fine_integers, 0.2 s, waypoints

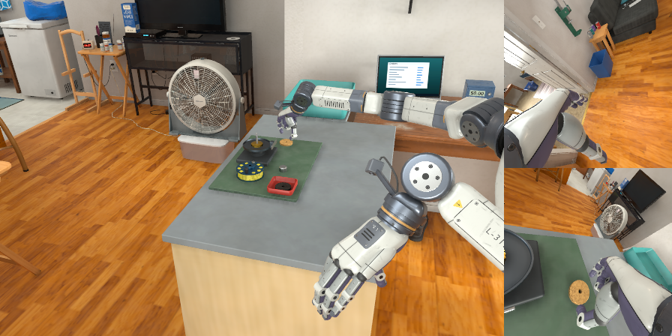R 289 -916 45, 0 0 -100, 10 -100 0, 40, tips 15 9 116, 15 85 117, 6 43 75, -10 40 66, -21 39 60. L 623 48 219, 0 0 -100, -100 0 0, 96, tips 15 12 123, 21 -106 124, 4 -106 125, -13 -107 122, -28 -104 102. Base. Camera 940 478 729, -30 -83 -47, -93 36 -4
28905,-91603,4485,-31368,-1549,-40,3974,1483,937,11602,1491,8485,11657,600,4337,7472,-977,4028,6625,-2116,3886,5978,62301,4792,21888,22225,-22203,-1,9600,1511,1198,12310,2107,-10567,12423,400,-10621,12529,-1251,-10688,12155,-2813,-10439,10221,0,0,0

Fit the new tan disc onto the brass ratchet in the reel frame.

28905,-91603,2085,-31367,-1549,-35,3968,1507,859,11639,1491,8433,11595,603,4303,7555,-981,4051,6606,-2096,3877,5982,62303,4747,21893,22223,-22203,0,9600,1511,1198,12310,2107,-10567,12423,400,-10621,12529,-1251,-10688,12155,-2813,-10439,10221,-4,3,-2
